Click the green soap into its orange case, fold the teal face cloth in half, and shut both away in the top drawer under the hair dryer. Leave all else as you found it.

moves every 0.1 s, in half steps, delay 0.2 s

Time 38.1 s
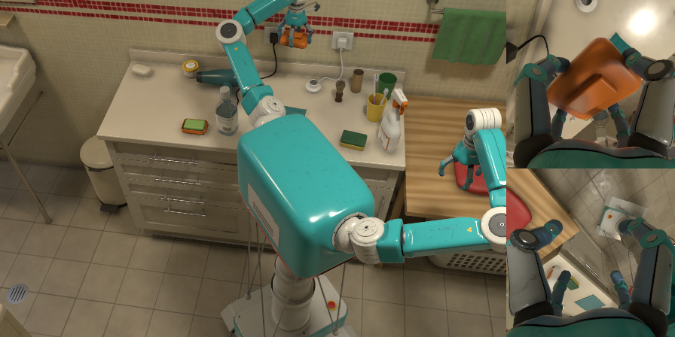C551 R641800497500600500400500493088t500449623i551500623m500550623r450500623e644767423 L515802654500600500597500476096t500555623i540500623m500446623r460500623e465773614

Li467495489r533495489 B493535599
L497498501i467495489r533495489 B493537599
Li467495489r533495489 B493539597
Li467495489r533495489 B493541594
Li467495489r533495489 B493544589
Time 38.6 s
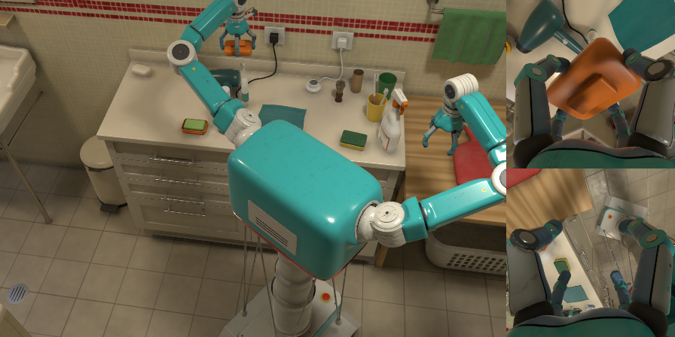C551 R633800526500600500407500465088t500449623i551500623m500550623r450500623e657767460 L467802640500600500600500505096t500555623i540500623m500446623r460500623e427773585

Li467495489r533495489 B493546584
L501498501i467495489r533495489 B492549578
Li467495489r533494489 B492551577
Li467494489r533494489 B492553578
Li467494489r533494489 B492555572
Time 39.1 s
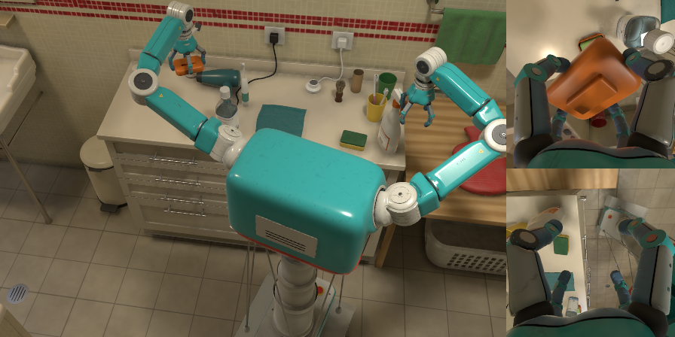C551 R617800552500600500421500439088t500449623i551500623m500550623r450500623e659767497 L425802614500600500594500534096t500555623i540500623m500446623r460500623e403773550

Li467494489r533494489 B493558557
Li467494489r533494489 B493560551
Li467494489r533494489 B492561550
L500498500i467494489r533494489 B492563545
R501496497 Li467494489r533494489 B491564550
